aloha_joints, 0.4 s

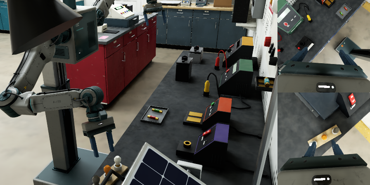R joints 9 61 98 46 -87 -137, 538 -625 980, 29 -24 -93, -61 -79 1, 52. L joints 13 113 124 -58 63 -24, 442 386 1263, 32 -30 -90, -79 -61 -8, 110. Torso joints 795. Camera 940 -1378 1611, -30 86 -42, 94 33 0
[0.218, 1.968, 2.160, -1.017, 1.102, -0.422, 1.00, 0.165, 1.066, 1.703, 0.810, -1.524, -2.389, 0.48, 0.795]

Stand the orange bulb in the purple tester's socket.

[0.218, 1.967, 2.160, -1.017, 1.102, -0.422, 1.00, 0.163, 1.055, 1.697, 0.799, -1.520, -2.393, 0.48, 0.795]
